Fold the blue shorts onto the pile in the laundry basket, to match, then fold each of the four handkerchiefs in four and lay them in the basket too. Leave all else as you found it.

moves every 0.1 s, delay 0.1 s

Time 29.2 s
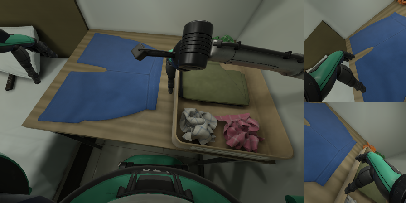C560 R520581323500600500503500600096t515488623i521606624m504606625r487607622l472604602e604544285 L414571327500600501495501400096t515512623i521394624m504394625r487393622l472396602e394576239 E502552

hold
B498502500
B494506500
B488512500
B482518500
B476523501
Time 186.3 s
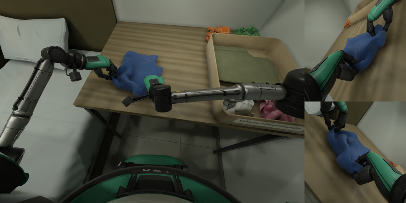C560 R500612328495598521480479596015t516537622i521566625m504568624r487565622l473567609e592555288 L455606345511599508420513442001t516456621i522440626m505439626r488447622l473446609e405582253 E502552

R500501500t500497501i500498500m500499501r500497500l500498500
Rl500498500
Rt500501500i500497500m500499500
R500502501t501509498i500493499m500497499
Rt501515495i500490497m500495498r500498499
Rt502522491i499486495m500493498l500499500
R500501500t502522490i499484495m500493498r500498500l500498500
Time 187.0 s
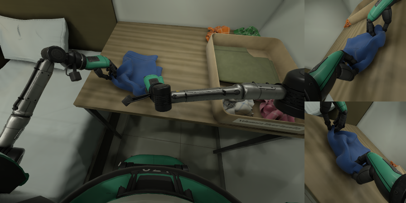C560 R500612329495598521480479596010t516539622i521563625m504564624r487562622l473563609e592555288 L455606345511599508420513442001t516456621i522440626m505439626r488447622l473446609e405582253 E502552

Rt503524488i499483494m501492498
Ri500482494r500498500
Rt503523488i500481493m501491497r500497500l500499500
Rt503524488i499480493l499498500
R501501500m500490497r500496499
Rt503525487l500498500
Ri499479492
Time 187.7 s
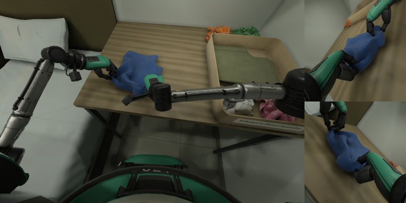C560 R500611329495598521479479595005t517542621i520562625m504562625r487559622l472559609e592555288 L455606345511599508420513442001t516456621i522440626m505439626r488447622l473446609e405582253 E502552

Rt503526486m500490496r501497500l500498500
hold
Ri501479492
R501501500i501478492r500497499
hold
Rt503527486
Rm500490496l500499500
Rr501497499
Ri500478491
Rt503528485i500477491
Rm501489496r500496499
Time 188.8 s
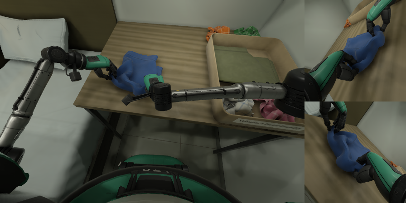C560 R500611329495598521479479596004t517542622i522562626m503561625r487558622l472557609e592555288 L455606345511599508420513442001t516456621i522440626m505439626r488447622l473446609e405582253 E502552

hold
Rl500499500
hold
R500500499 L500498500
R501492503t501530484 L500492502500498500500
R502483507499499500500 L499486504500497500500
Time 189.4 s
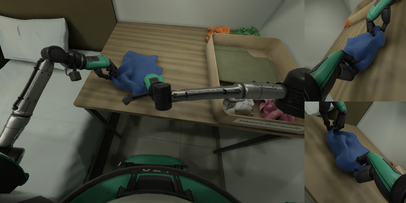C560 R500611329496598521480479596004t519541622i525561626m504560625r487556622l472556609e592555288 L455606345511599508420513442001t516456621i522440626m505439626r488447622l473446609e405582253 E502552

R503476509499500500500m501489495e504484504 L498483504500496500500
R503474510499500500500r500497499l500499500 L499482504500496500500
R503475510498500500500 L499482505500496500500
R504475509i494478491 L499483505500496500500
R504475509499500499500 L498482505501496500500
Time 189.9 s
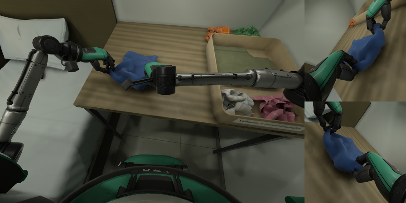C560 R501599334496598518479482596004t519542622i525561626m505560626r487555622l472555609e594548290 L455597348511599509424514436001t516456621i522440626m505439626r488447622l473446609e404580255 E502552

R504475510499500499500i496477491 L499482504501496500500
R504476512 L500480506500496500500
R505478514500501500500e502486502 L502479507500496500500
R506478514i499476490m500489495 L503478508501496499500
R506478514500501500500t501530484 L504478508501496499500
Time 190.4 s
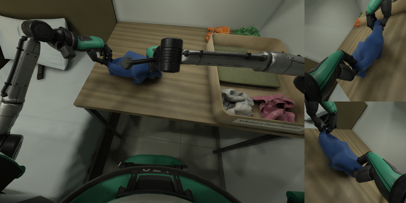C560 R504587340496598517480483596003t519542622i522561626m505560625r487554622l472555609e596542291 L455587351510599510429514431001t516456621i522440626m505439626r487447622l473446609e404578260 E502552

R505478514500502500500 L503478508501496500500
R505477514i490479492m500488495r501498500l500499500 L503478509501496500500
R505477514500501500500 L504478509500496499500
R506478514500501500500t499533482 L504478508500496499500
R506478515m500487494r500498500l500499500 L503478508501496500500
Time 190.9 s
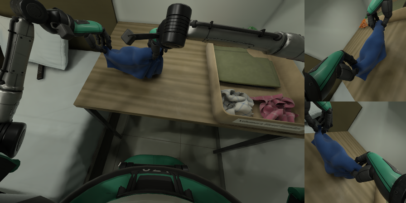C560 R506576348497599517482483597004t521540623i529559626m504560626r488553622l473554609e596537291 L457576356511599512434516426001t516456621i522440626m505439626r487447622l473446609e406575267 E502552

R506477514501501500500i491478490e500487502 L503478508501496500500
R506477514501501500500 L503477508501496500500
R506478513500502500500t501533482 L503477508501496499500
R504474511i504475490 L503474507502496499500
R503471508501501500500 L502472506501497500500
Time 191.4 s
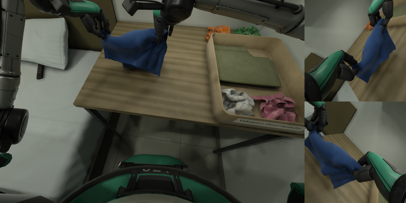C560 R509564355497599517484483597002t518542623i515561626m503557625r487552622l473553609e596531292 L459563360511598514440518422001t516456621i522440626m505439626r487447622l473446609e408571275 E502552

R502470506502501500500 L502470505501497500500
R503469506 L502470505501497499500
R503470505501502500500r500499500e497485501 L501470505501497499500
R503469506e496484501 L501470505501497499500
R502469506502501500500e496486501 L502470505502497500500
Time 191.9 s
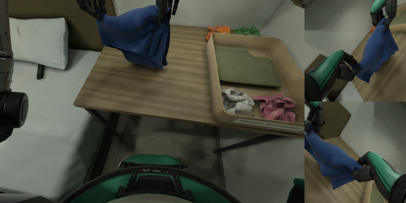C560 R511548359497598519486481597002t519542623i518561627m503557625r487552622l473553609e594525293 L460548363511598516445519419001t515456621i522440626m505439626r487447622l473446609e410564283 E502552

R502472505502501500500e496488501 L502472505502497500500
R502482503 L501482503
hold
L500499500500500500500
R500499499
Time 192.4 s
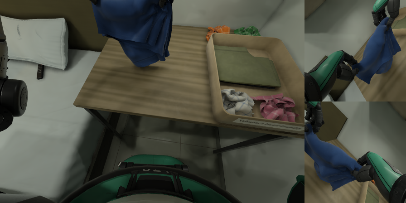C560 R511539361497598520487479597002t519542623i518561627m503557625r487551622l473553609e592520293 L460539365511598518447521418001t515456621i522440626m505439626r487447622l473446609e412558288 E502552

hold
hold
hold
hold
hold
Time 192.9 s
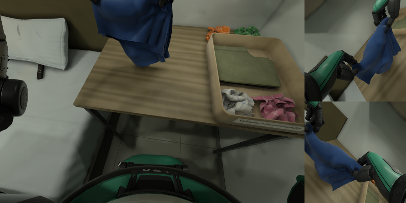C560 R511539361497598521487479597002t519542623i518561627m503557625r487551622l473553609e592520293 L460539365511598518447521418001t515456621i522440626m505439626r487447622l473446609e412558288 E502552

hold
hold
hold
hold
hold
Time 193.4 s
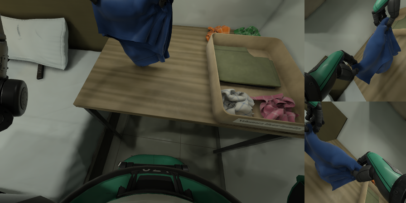C560 R511539361497598521487479597002t519542623i518561627m503557625r487551622l473553609e593520293 L460539365511598518447521418001t515456621i522440626m505439626r487447622l473446609e412558288 E502552

hold
hold
hold
hold
hold
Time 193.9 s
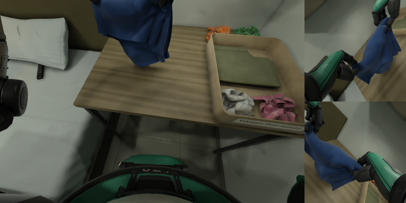C560 R511539361497598521487479597002t519542623i518561627m503557625r487551622l473553609e593520293 L460539365511598518447521418001t515456621i522440626m505439626r487447622l473446609e412558288 E502552

hold
hold
E500499
E500486
E500462
E500439
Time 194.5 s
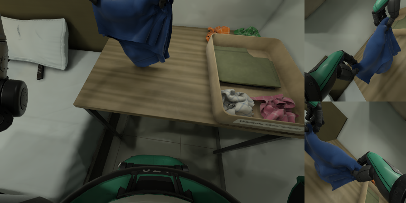C560 R511539360497598521487479597002t519542623i518561627m503557625r487551622l473553609e593520293 L460539365511598518447521418001t515456621i522440626m505439626r487447622l473446609e412558288 E502551

E500432
E500447
hold
hold
hold
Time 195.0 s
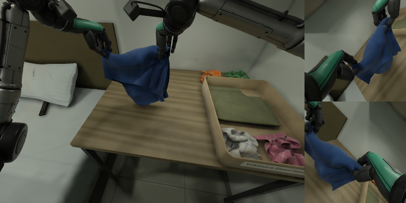C544 R511544356497598521487479597002t519542623i518561627m503557625r487551622l473553609e592525289 L460544361511598518447521418001t515456621i522440626m505439626r487447622l473446609e412563283 E502535

hold
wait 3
E499486
E497459
E495426
E493402
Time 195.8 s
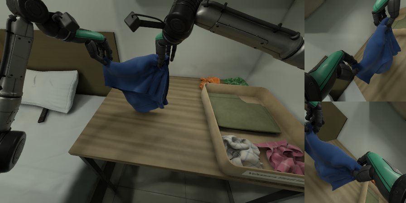C540 R510546355497598521487479597002t519542623i518561627m503557625r487551622l473553609e592526289 L459545360511598518448521417001t515456621i522440626m505439626r487447622l473446609e412565282 E502531

E492397
E493414
E496445
hold
hold
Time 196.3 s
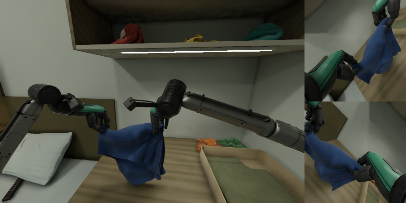C513 R506556353497598521483479596002t519542623i518561627m503557625r487551622l473553609e590537289 L454556355510598518451521415001t515456621i522440626m505439626r487447622l473446609e410575276 E500505

Rl500499500
hold
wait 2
E500504
E500522
E500552
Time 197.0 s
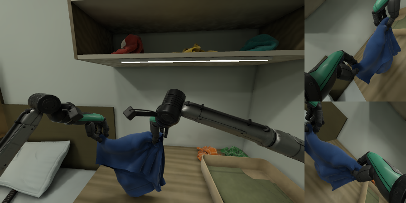C511 R506557353497598520483479596002t519542623i518561627m503557625r487551622l473553609e590537289 L454557355510598518451521415001t515456621i522440626m505439626r487447622l473446609e410576275 E500503

E500583
E500603
E500603
E500582
hold
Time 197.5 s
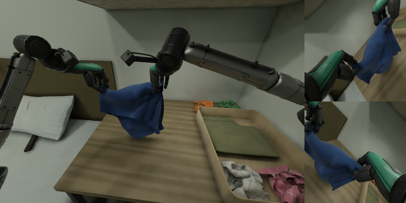C534 R506548354497598520483479596002t519542623i518561627m503557625r487551622l473552609e590528291 L455548357510598518451521416001t515456621i522440626m505439626r487447622l473446609e410567277 E500526

hold
hold
hold
hold
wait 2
R503499510 L502500510
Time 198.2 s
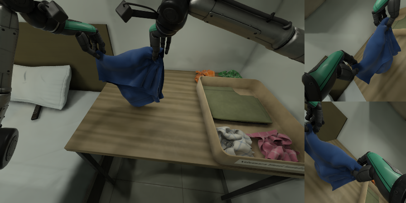C544 R506544356497598520483479596002t519542623i518561627m503557625r487551622l473552609e590525292 L455544359510598518451521416001t515456621i522440626m505439626r487447622l473446609e410563279 E500535

R505500521499500500500 L504500521
R506501527 L506501526499500501500
R506501527 L506501526
R507500526500500500500 L505500526499500501500
R507500525499500500500 L505500525
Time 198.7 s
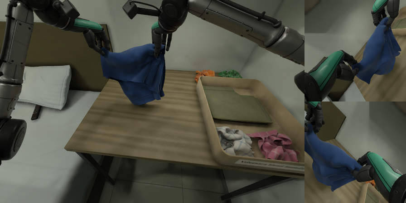C544 R508545366497598519483481597002t519542623i518561627m503557625r487551622l473552609e587526294 L457545369510598517450519415001t515456621i522440626m505439626r487447622l473446609e415559284 E500535

R506500525 L505500525
R506500525e490497503 L505501525
R506500525500501500500 L506501525500500501500
R506501523 L505501522
R503505506500500500500 L503504506
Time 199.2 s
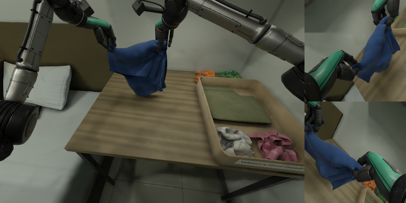C544 R511545380497598517483482597002t519542623i518561627m503557625r487551622l473552609e582526296 L460546382509598515450518415001t515456621i522440626m505439626r487447622l473446609e423552291 E500535

R501508489 L500508489500499500500
R500510479 L499511479
R500510478 L499510478
R500511478 L499511479
R500512479 L500511479
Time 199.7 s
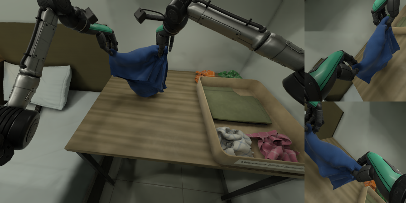C544 R512550376497598518483482597002t519542623i518561627m503557625r487551622l473552609e585528295 L460550379509598515451518415001t515456621i522440626m505439626r487447622l473446609e421557288 E500535

R500511479e511502496 L499511479
R500510479 L499511478
R500512477 L499513477
R500514476 L500514476
R500515476 L500515476
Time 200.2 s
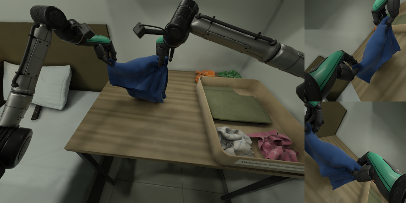C544 R512556365497598518483482597002t519542623i518561627m503557625r487551622l473552609e592531292 L460556367509598515451518415001t515456621i522440626m505439626r487447622l473446609e415566281 E500535

R500515477 L499516476
R500515476 L499516476
R499515476 L499515476
R500515476e508503495 L500515476
R500516476 L500516476
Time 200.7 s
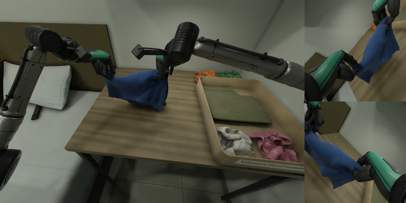C544 R512565353497598518483482597002t519542623i518561627m503557625r487551622l473552609e598535289 L460565355509598515450518415001t515456621i522440626m505439626r487447622l473446609e409574271 E500535

R500518477 L500518477
R499521478 L499520479
R500521479 L499521479
R500521480 L500522479
R500521479 L500521479
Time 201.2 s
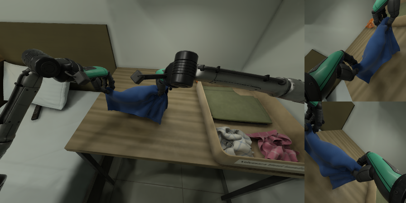C544 R512575341497598518483482597002t519542623i518561627m503557625r487551622l473552609e601539286 L460575343509598515450518415001t515456621i522440626m505439626r487447622l473446609e404580258 E500535

R500521479 L499521479
R500521479e503507497 L499521479
R500522479e503506497 L500522480
R500520482 L500520483
R500519485 L500519485
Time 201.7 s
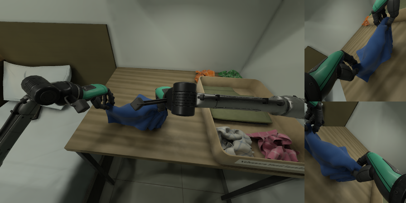C544 R512587330497598518483482597002t519542623i518561627m503557625r487551622l473552609e603544284 L460587332509598515450518415001t515456621i522440626m505439626r487447622l473446609e400584244 E500535

R500519486 L500519486
R500519486 L499519486e500505478
R500519486 L499518486
R500518487 L500519487
R500518487 L500519487
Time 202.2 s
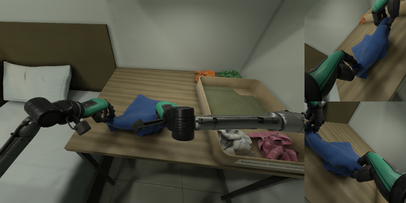C544 R511597322497598518483482597002t519542623i518561627m503557625r487551622l473552609e604549283 L460597325509598515450518415001t515456621i522440626m505439626r487447622l473446609e400586232 E500535

R500518487 L500518487
R500518487 L499517487
R500517488e499506498 L500517487
R500517488 L500516488
R500514488 L500515489
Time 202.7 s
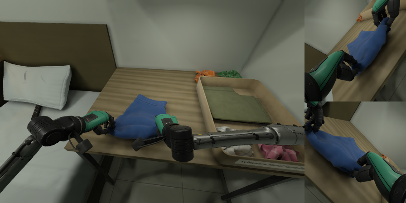C544 R511607316497598517483482597002t519542623i518561627m503557625r487551622l473552609e603554281 L460607318509598515450517415001t515456621i522440626m505439626r487447622l473446609e400586222 E500535

R500509492 L500510493
hold
hold
R500500500
hold
Rt501531484i501476490m501490496l500501500 Lt503477489i498519493m499512495
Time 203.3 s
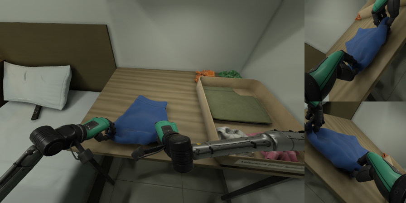C544 R511611313497598518483482597002t519542623i518561627m503557625r487551622l473552609e603557281 L460611315509598515450517415001t515456621i522440626m505439626r487447622l473446609e400586217 E500535

Rt499520491i502482493m501493497r500502499l500503500 Lt502484494i498515495m499510496
Rt496502499i499493497m501499499r500507499l499507500 Lt502486494i498514495
R500499500t494494501i494499499m501502500r500508499l499508500 Lt501493498i498509497m501507497r500498500l500497500
Rt494493501i497499499l500506500 L500499500t501503501i499504499m501503499r500495500l500494500
Rm501501499 Lt500508502i500501499m500501499r500493500l500493500
